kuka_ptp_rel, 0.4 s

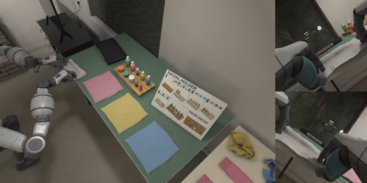R joints 86 48 -65 123 0 -63 70, 786 -91 12, 57 9 -82, 81 14 58, 16, tips 22 40 153, 30 76 154, 6 76 154. L joints 93 51 -72 123 1 -61 75, 788 106 13, 57 -10 -82, -81 14 -57, 14, tips 22 -40 153, 30 -72 155, 6 -76 154. Torso joints 280. Base. Camera 664 -1179 1054, 36 48 -80, 79 -61 -1

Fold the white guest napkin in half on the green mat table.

R: GRIP(3.7)
R: SET_thumb({thumb_x 0.4, thumb_y 4.8, thumb_z 0.0})
R: SET_index({index_x 0.0, index_y -5.8, index_z 0.1})
R: SET_middle({middle_x 0.0, middle_y -4.9, middle_z 0.1})
L: GRIP(0.0)
L: SET_thumb({thumb_x -0.5, thumb_y -5.6, thumb_z 0.1})
L: SET_index({index_x 0.0, index_y 7.4, index_z -0.7})
L: SET_middle({middle_x 0.0, middle_y 5.9, middle_z 0.1})
